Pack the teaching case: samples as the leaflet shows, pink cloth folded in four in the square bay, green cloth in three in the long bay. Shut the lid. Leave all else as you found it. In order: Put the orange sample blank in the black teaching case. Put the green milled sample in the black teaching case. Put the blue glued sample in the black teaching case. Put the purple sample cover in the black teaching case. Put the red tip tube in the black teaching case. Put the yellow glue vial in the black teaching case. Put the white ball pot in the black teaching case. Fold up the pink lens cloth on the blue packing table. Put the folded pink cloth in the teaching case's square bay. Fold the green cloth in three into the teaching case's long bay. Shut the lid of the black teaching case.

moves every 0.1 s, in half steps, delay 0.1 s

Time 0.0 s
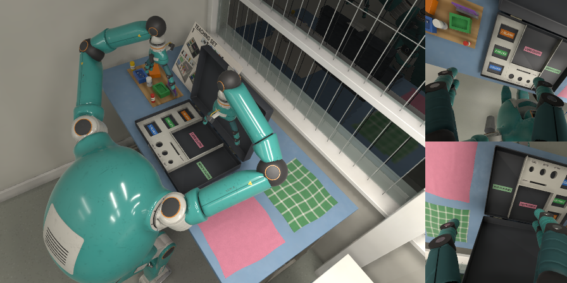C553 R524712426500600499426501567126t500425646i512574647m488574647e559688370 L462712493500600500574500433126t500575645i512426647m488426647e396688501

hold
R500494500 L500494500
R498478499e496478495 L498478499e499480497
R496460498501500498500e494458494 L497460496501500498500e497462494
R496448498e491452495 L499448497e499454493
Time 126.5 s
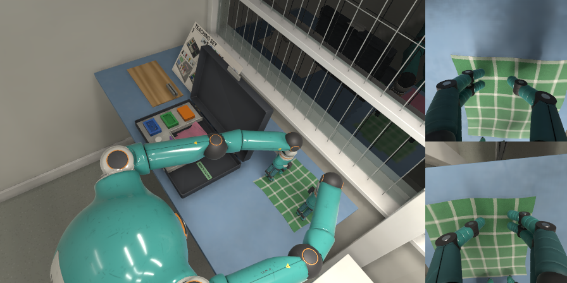C553 R615774375498600498414497449038t500472645i512527646m488527647e579712311 L590774417498600499586503551038t500528645i512473647m488473646e517711406

R500514500 L500514500e503508486
hold
hold
hold
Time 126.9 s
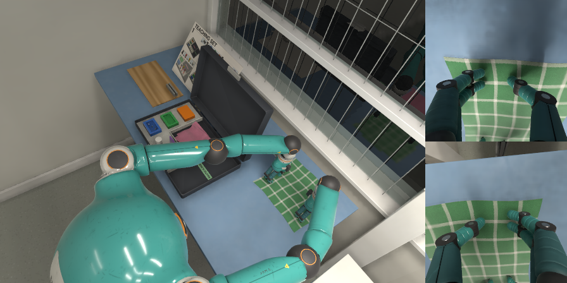C553 R615778375498600498414498449038t500472645i512527646m488527647e579713311 L590778417498600499586502551038t500528645i512473647m488473646e518713404

hold
hold
R500502500 L499502502
R500504500 L499506502
R500504500 L500508500
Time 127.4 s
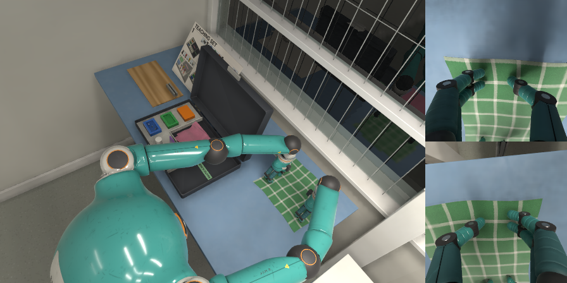C553 R615778375498600499414498449038t500472645i512527646m488527647e579714311 L590778417498600499586502551038t500528645i512473647m488473646e518713404

R500504500 L501508498
R500506500 L500508500
L498508499
hold
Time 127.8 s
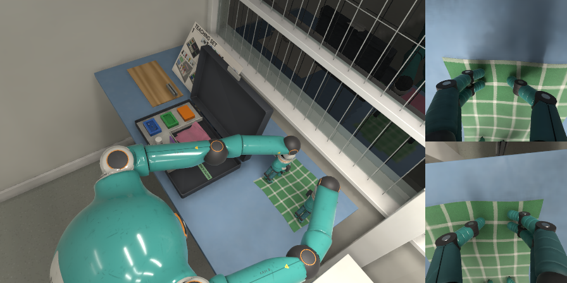C553 R615779375498600499414498449038t500472645i512527646m488527647e579714311 L590779417498600499586502551038t500527645i512473647m488473646e518714403

R502502501
Lt500501501
Li500501500
hold
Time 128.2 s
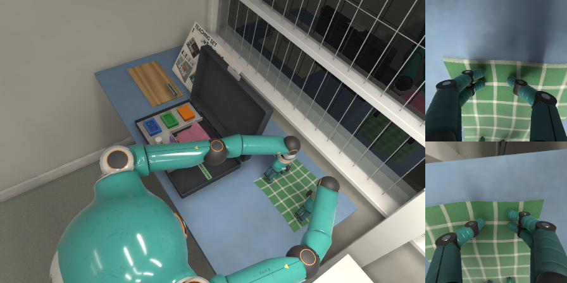C553 R615779375498600499414498449038t500472645i512527646m488527647e579714311 L590779417499600499586502551037t500527645i512473647m488473646e518714403

Lt500502501
R500504500t500499501 L498510499
R500506500 L498510499498500499500
L498508499
R501508503
hold
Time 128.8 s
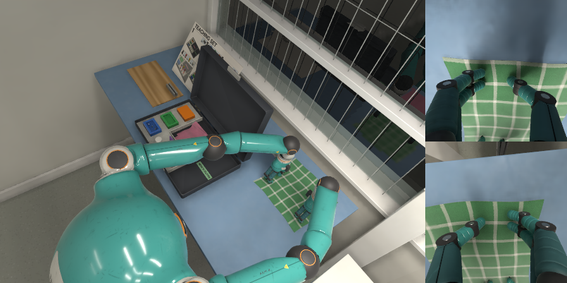C553 R615779375499600499414498449037t500473645i512527646m488527647e579714311 L590779417500600499586501551037t500528646i512474646m488473646e516713408

R500508500
L500510500t500503500
Li500499500
hold
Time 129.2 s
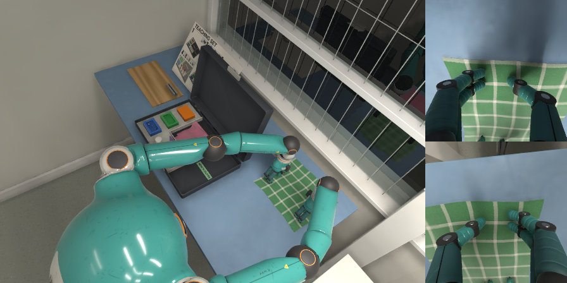C553 R615779375499600499414498449037t500473646i512527646m488527647e579714311 L590779417499600499586501551038t500528645i512474646m488473646e517713407

Rt500498500
Lt500502501
R500508500500498500500 Lm500500501
Rt500498501 Li500499501
R500508500500500500500t500498501
hold
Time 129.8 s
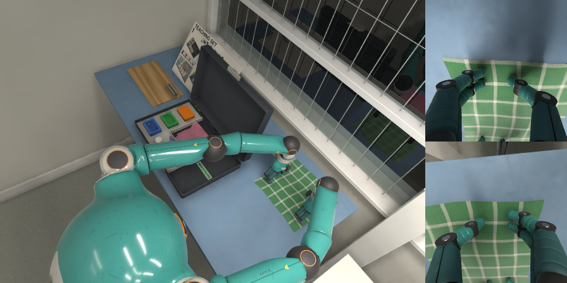C553 R615779375499600499415499448038t500472645i512527646m488527646e579714311 L590779417499600499586501551038t500528645i512473646m488473646e517713407

Lm500499501
Lt500502501
hold
Li500498500
Lt500502501
Lm500499500
Rt500505500i500496500m500495500 Lt500495500i500504500m500505500
hold
Rt500505500i500495500 L498510499t500494500i500505500
